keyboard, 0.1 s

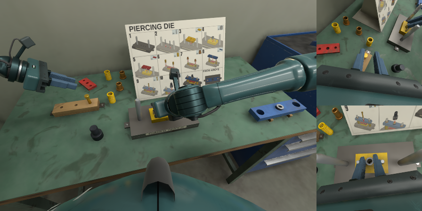R 15 383 349, -26 75 60, 92 1 39, 21. L -301 315 399, 66 64 39, 50 0 -86, 24. Base. Head 0 47. Camera 1306, 0 73 68, 100 0 0

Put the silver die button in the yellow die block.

R> x21
